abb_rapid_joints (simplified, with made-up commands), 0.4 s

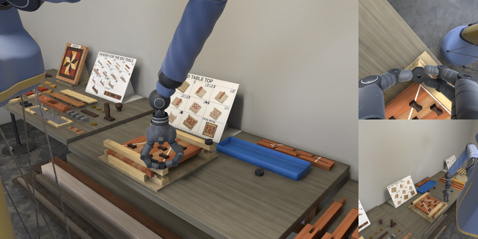R joints 31 95 -87 128 -39 -28 2, 258 -557 86, 0 0 -100, -32 95 0, 24, tips 0 -24 158, 15 21 160, -15 24 160. Torso joints 895. Base. Camera -776 -992 724, 88 31 -37, 32 -95 -2
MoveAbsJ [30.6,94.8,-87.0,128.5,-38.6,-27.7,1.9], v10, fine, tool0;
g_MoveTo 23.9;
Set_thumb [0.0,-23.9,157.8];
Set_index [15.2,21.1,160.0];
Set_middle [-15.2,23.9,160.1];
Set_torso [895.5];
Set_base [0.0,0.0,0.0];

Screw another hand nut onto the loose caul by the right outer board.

MoveAbsJ [29.7,94.8,-86.4,128.7,-38.4,-28.1,45.6], v10, fine, tool0;
g_MoveTo 8.8;
Set_thumb [0.0,-8.1,149.1];
Set_index [15.2,5.9,151.7];
Set_middle [-15.2,6.8,152.6];
Set_base [0.0,-0.1,0.0];
